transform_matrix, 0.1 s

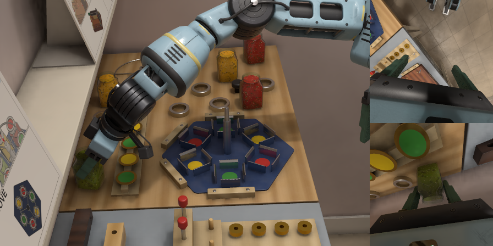R 683 -596 56, 35 -47 -81, 80 60 0, 56. L 431 -32 252, 0 0 -100, 0 100 0, 110. Base. Camera 1119 285 805, -52 -64 -57, -74 66 -6
right matrix: -0.481 0.803 0.352 0.683 0.647 0.597 -0.475 -0.596 -0.591 0.000 -0.807 0.056; gripper: 0.056
left matrix: -1.000 -0.002 0.002 0.431 -0.002 1.000 -0.001 -0.032 -0.002 -0.001 -1.000 0.252; gripper: 0.110
base: 0.000 0.000 0.000

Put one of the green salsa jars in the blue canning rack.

right matrix: -0.481 0.803 0.353 0.683 0.647 0.597 -0.475 -0.596 -0.591 0.000 -0.806 0.061; gripper: 0.046
